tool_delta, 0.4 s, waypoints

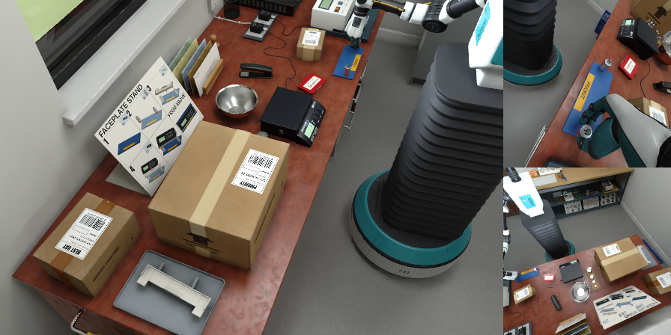R 474 1236 1686, 17 94 28, -46 33 -82, 20, tips 14 25 124, 25 58 126, 7 61 126, -10 40 59, -21 40 53. Base. Camera 1284, -1 79 62, 100 1 0

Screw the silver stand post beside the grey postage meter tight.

R498497500501535599484t505525492i497487495m499485493r500501499l500500500 B500500500
